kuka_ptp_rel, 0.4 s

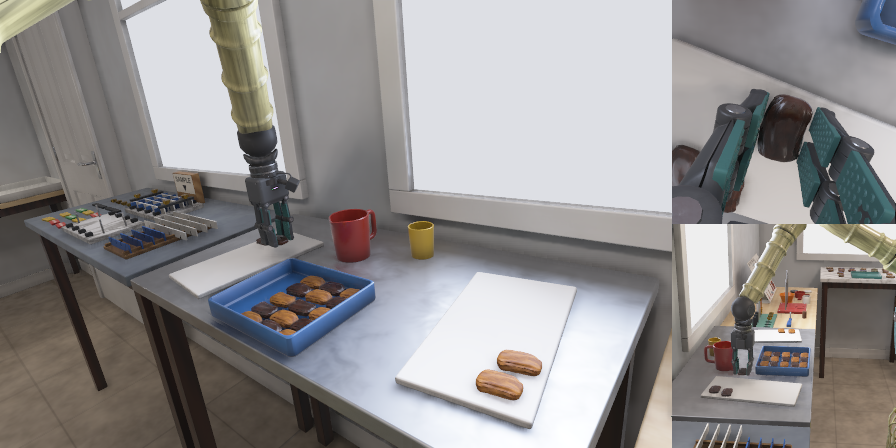R joints 123 0 33 93 -43 -41 -35, 757 65 65, 3 1 -100, -100 2 -3, 36. Torso joints 711. Base. Camera 194 -710 391, 67 68 -32, 68 -73 -12

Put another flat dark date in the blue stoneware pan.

PTP_REL {A1 5.74, A2 3.80, A3 -4.36, A4 11.91, A5 -5.14, A6 7.29, A7 2.94}
GRIP(34.2)
